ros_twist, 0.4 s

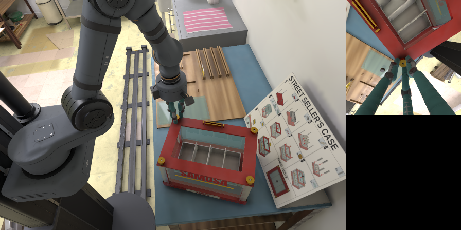R 430 195 200, -1 -1 -100, -23 -97 1, 23. Base. Camera 441 -345 875, -3 63 -77, 99 -8 -10

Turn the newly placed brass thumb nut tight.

twist: {linear: {x: 0.000, y: 0.000, z: 0.000}, angular: {x: 0.00, y: 0.00, z: -0.81}}
gripper: {position: 0.000}
cmd_vel: {linear: {x: 0.000, y: 0.000}, angular: {z: 0.000}}
